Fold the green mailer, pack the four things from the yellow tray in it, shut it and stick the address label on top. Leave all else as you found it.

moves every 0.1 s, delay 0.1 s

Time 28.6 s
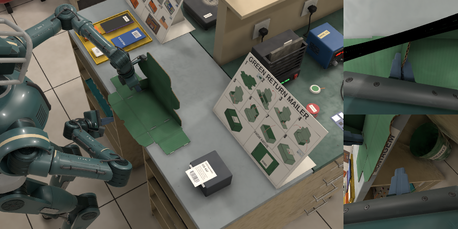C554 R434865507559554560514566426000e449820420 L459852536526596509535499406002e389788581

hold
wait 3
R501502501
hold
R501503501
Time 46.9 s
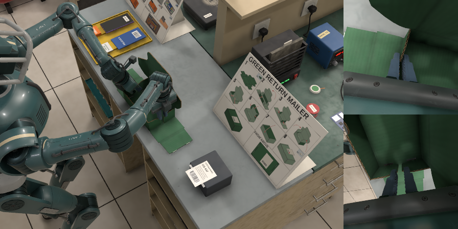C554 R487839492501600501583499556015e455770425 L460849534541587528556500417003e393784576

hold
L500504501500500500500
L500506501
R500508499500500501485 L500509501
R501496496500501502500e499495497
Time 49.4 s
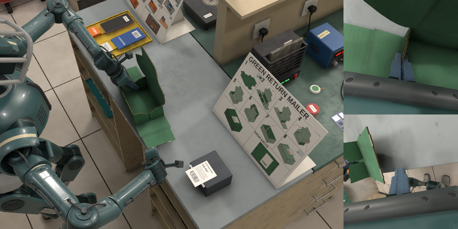C554 R480847450496573569527567431000e433783362 L457850536553585505536483408002e380786588

hold
hold
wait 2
R500500501
R500499501
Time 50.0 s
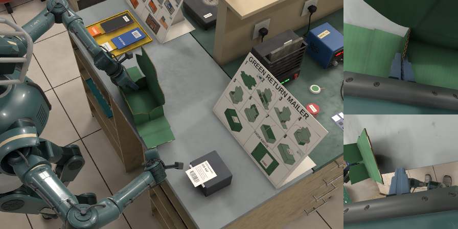C554 R480847450496573569527567431000e433783361 L457850536553585505536483408002e380786588

hold
hold
hold
R501502510500499500500
R501503519
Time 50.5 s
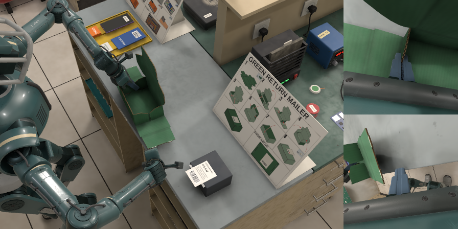C554 R480847451496573569527567431000e433783362 L457850536553585505536483408002e380786588

R499502523
R496500518
R496497513502501499500 L499507501504500503500
R498493509503503499500 L499508501508500505500
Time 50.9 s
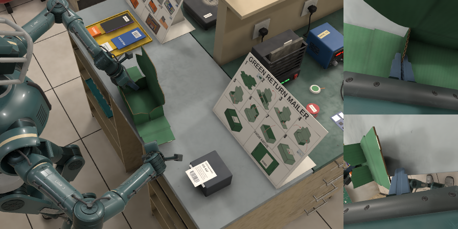C554 R479847458496573569528567431000e437783366 L457850536553585505536483408002e380786588

R502484511504503498500 L500508501511499506500
R503474518504503498500 L500509501510499505500e518494485
R503467529504503498500e507486509 L500509501507499504500e511495490
R503467538504504498523e512482516 Le505500494
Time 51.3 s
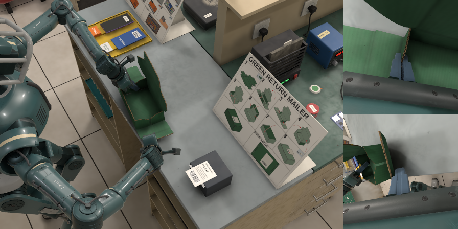C554 R479838466502568573526570434000e437780367 L457850536548586518537499407002e386782583

R508477544504504497500e517484524
R512489545502504496536e521485533
R507498545499503497500
R499502543497501499532
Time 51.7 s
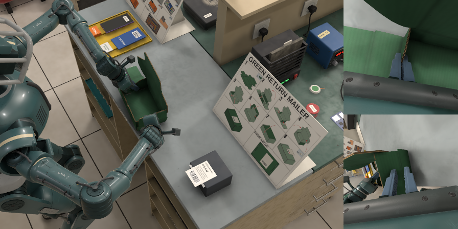C554 R482831484508566575526571434026e445773379 L457850536547586519538500407002e387782583

R494507533495500498500
R495511523494501496521
R495512515493502495500e505482525
R496514510492502495505e504485523
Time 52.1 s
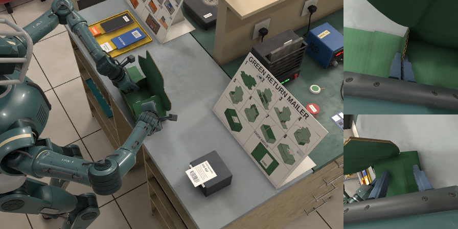C554 R480834494512571569528564429055e449766392 L457850536547586519538500408003e387782583

R497515506490502494500e502483524
R498514504488502492497e501481527
R499514502484502489500e501483529
R500514500482503487494e502491527
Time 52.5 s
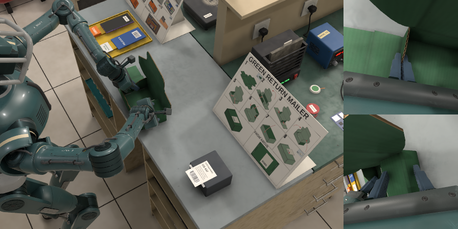C554 R479838496523579556533548419054e450759402 L457850536547586520538500408002e387782582

R501514499482503485500e504501525
R502514499483503484490e507510523
R503512499485503483494e508515520
R502512500487502484490e507515521
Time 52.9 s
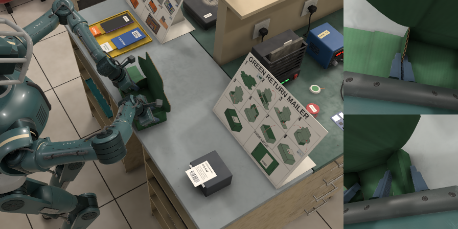C554 R479842496544583535536520409041e452761412 L457850536547586520538500408002e387782582

R502514498489501487500e506516518
R503512496490501489490e505515515
R503511498494500491500e504513510
R504510498498500494493
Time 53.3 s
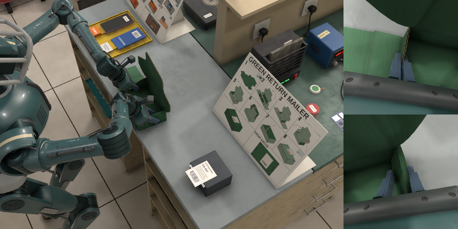C554 R480847495558578524537501407032e454766418 L457850536547586520538500408002e387782582

R506510495500500497500
R506511494500500499490
R506508493499501500490
R505506496499500500490
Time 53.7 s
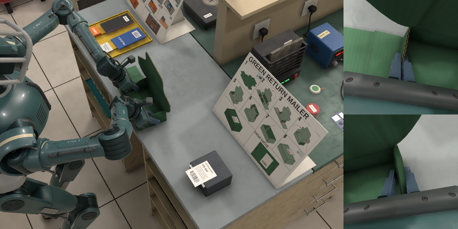C554 R481848494560576525537501407018e454767417 L457850536547586520538500408002e387782582

R505504497499500500491
R504502498499500499492
R504500498499501499493
R504499498499501499494
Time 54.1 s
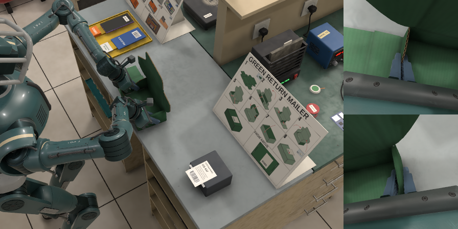C554 R481848493559577525538501407012e454767416 L457850536547586519538500408002e387782582

R504499499499501499494
R504500499499501499494
hold
hold
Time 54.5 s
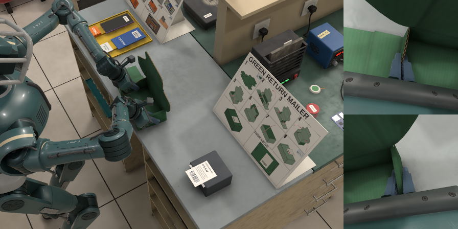C554 R481847493559577525538500408010e454767416 L457850536547586519538500408002e387782583

hold
R503504499500502499507
R503507499
R503509499
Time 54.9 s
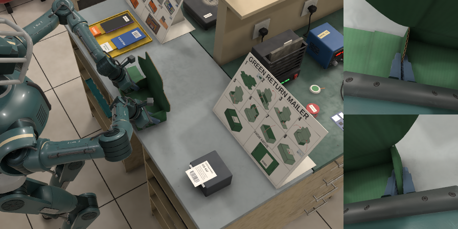C554 R481848493559577525538501407011e454768416 L457850536547586520538500408002e387782582

R503512499
R503515499
R503517499499501500507e503514503
R503517499e503514502
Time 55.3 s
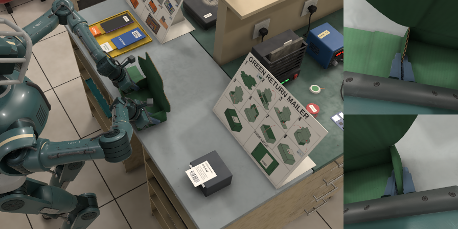C554 R481849493559577525538501407011e455769416 L457850536547586520538500408002e387782582

hold
hold
hold
hold
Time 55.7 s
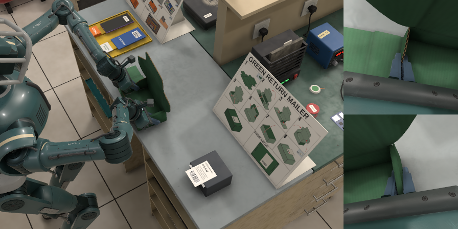C554 R481849493559577524537501407011e455769416 L457850536547586520538500408002e387782582

R503516500
R503518500
hold
hold
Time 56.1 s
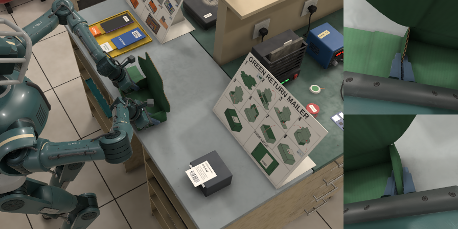C554 R481849493559577524537501407011e455770416 L457850536547586520538500408002e387782582

R503517500500501498490
hold
R503517500500500498500
hold
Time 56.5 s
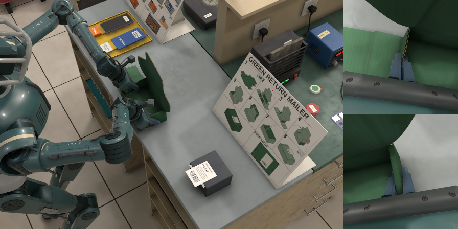C554 R481849493558577524537501407010e455770415 L457850536547586520538500408002e387782582

hold
R503517500499500498507
hold
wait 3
R503512500500501498490
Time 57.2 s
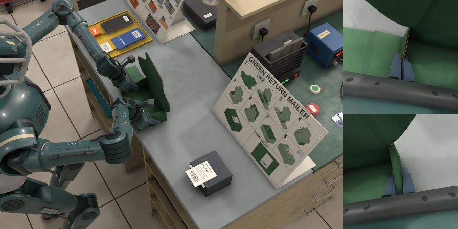C554 R481849493558578524537501407010e455770415 L457850536547586520538500408002e387782582

R504508500
R504503500
R504499500
hold
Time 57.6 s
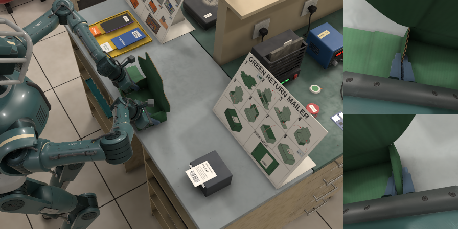C554 R481849493558578524537501407009e455770415 L457850536547586520538500408002e387782582

hold
hold
R503504499500501497507
R503507499
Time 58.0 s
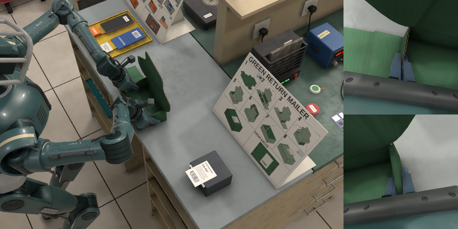C554 R481849493558578524538501407010e455770415 L457850536547586520538500408002e387782582

R503511499
R503515498
R503519498
R503522498
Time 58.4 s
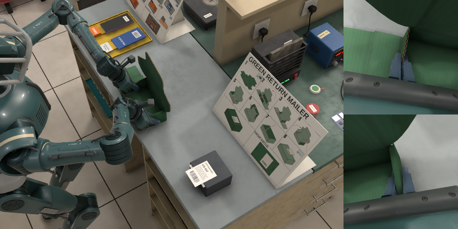C554 R481849493559577525538501407010e455770415 L457850536547586520538500408002e387782582

R503522498
R503522498499501498507
Re502510506
R504521498
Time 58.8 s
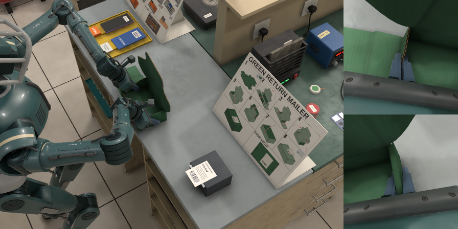C554 R481850493558578525538501407010e455770415 L457850536547586520538500408002e387782582

hold
hold
R504516498499503496490
R504511497497504496500
R504506497496505495500
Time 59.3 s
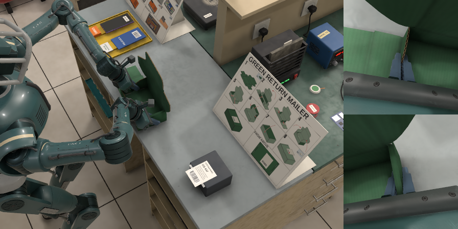C554 R481850493558578524538501407010e455770415 L457850536547586520538500408002e387783582

R504502496495506495500
R504501497495506495500
hold
R506506497
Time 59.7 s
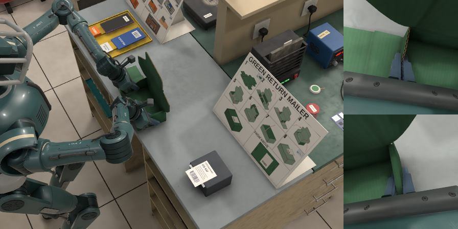C554 R481849492558578522537499407010e455770416 L457850536547586519538500407002e387783583

R507510497
R507513496
R507516495 L498508501499501501500
Re502508513
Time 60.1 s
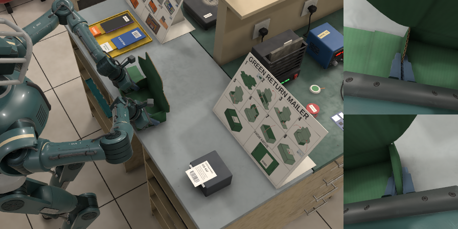C554 R481850492558578523537499407010e455770416 L457850536547586519538500407002e387782582

hold
hold
L499508500
R508516496497505495507 L499508500499501501515
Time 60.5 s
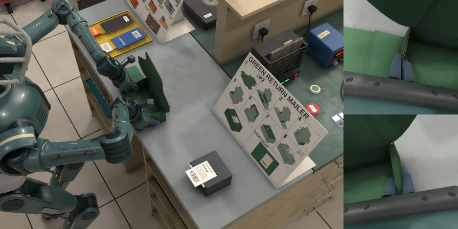C554 R481850492558578523537499407010e455770416 L457850536547586519538500407002e387782582

R508512497498504496500 L499506501
R508507500499501496500 L503499502
R508502502501498497500 L503497501
R508498503502497498500
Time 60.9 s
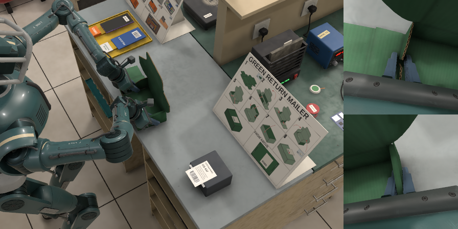C554 R482849493558578523537499407010e455770416 L457851536547587518537500407017e387783583

hold
R503500499
hold
R501502499500500499500
